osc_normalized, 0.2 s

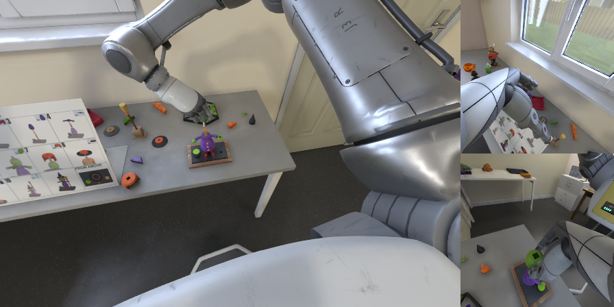R 545 -65 206, 27 -31 -91, -82 -57 -6, 23, tips 14 21 134, 17 72 135, 7 49 67, -11 46 60. L 601 352 473, 54 -46 -71, -61 -79 5, 104, tips 9 10 133, 25 -112 135, 6 -113 135, -11 -113 131. Base. Camera 126 -20 552, 57 -19 -80, -31 -95 0

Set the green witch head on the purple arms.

[-0.003, 0.000, -0.058, 0.000, 0.000, 0.000, 0.85, 0.000, 0.000, 0.000, 0.000, 0.000, 0.000, 0.000, 0.000, 0.000, 0.000, 0.000, 0.000, -0.002, 0.001, 0.001, 0.000, 0.000, 0.000, -1.00, 0.000, 0.000, 0.000, 0.000, 0.000, 0.000, 0.000, 0.000, 0.000, 0.000, 0.000, 0.000, 0.000, 0.000, 0.000]
